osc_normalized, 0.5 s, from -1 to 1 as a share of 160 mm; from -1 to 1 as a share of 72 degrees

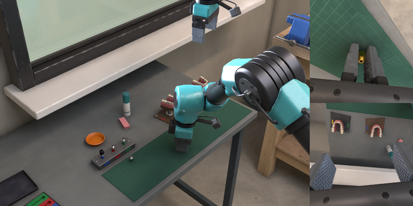R 677 -306 334, 0 0 -100, 0 100 0, 94. L 651 -97 24, 6 2 -100, -35 94 0, 13. Camera 281 785 905, 38 -71 -60, -89 -46 -1

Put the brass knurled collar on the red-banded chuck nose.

[0.000, 0.000, 0.000, 0.000, 0.000, 0.000, -1.00, 0.326, 0.193, 0.362, 0.000, 0.000, 0.000, 0.82]
